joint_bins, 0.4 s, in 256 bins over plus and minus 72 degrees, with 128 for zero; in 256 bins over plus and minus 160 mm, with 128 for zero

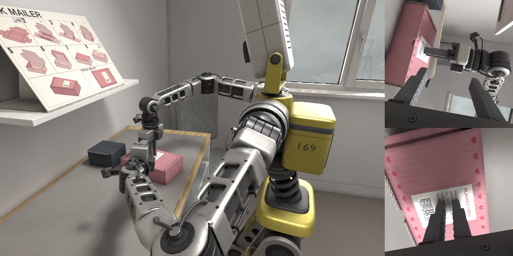R joints 97 7 -106 74 -80 79 67, 483 4 89, 0 -2 -100, -3 -100 2, 12. L joints 18 78 -35 124 -27 21 -1, 412 160 180, 46 -87 -17, 0 -20 98, 66. Torso joints 430. Base. Camera -8 721 543, 37 -85 -37, -92 -40 1

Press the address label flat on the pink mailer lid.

131 126 130 126 131 132 128 28 127 129 129 129 130 128 127 154 128 128 128 128
